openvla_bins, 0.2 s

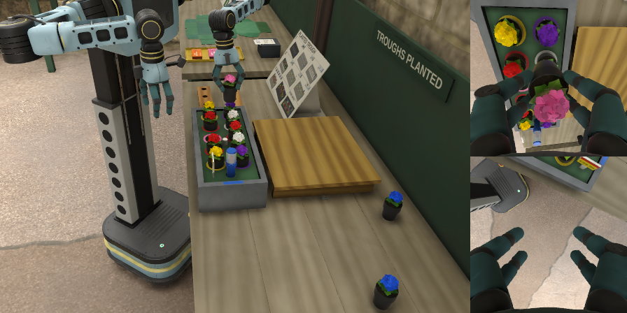R -216 -142 1103, -2 81 58, 50 51 -70, 62, tips 18 -39 131, 19 39 131, -19 39 131, -19 -39 131. L -19 -249 1387, 10 86 50, 99 -15 6, 35, tips 19 25 130, 19 -26 131, -19 -26 131, -19 26 131. Base. Camera 862, 2 -81 -59

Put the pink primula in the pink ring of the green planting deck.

128 128 128 128 128 128 141 128 128 128 128 128 128 128 128 128 128 128 128 110 155 107 128 128 128 46 128 128 128 128 128 128 128 128 128 128 128 128 128 128 128
